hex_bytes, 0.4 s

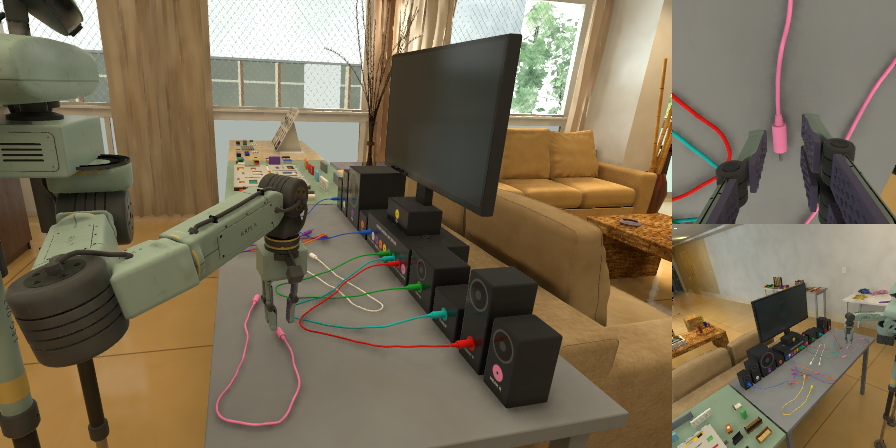R -93 426 708, -3 100 5, -90 -1 -43, 26. Base. Camera 487, 1 32 95, 100 -4 0

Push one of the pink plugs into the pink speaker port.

7EE7F480780E7F07EBC83800800800
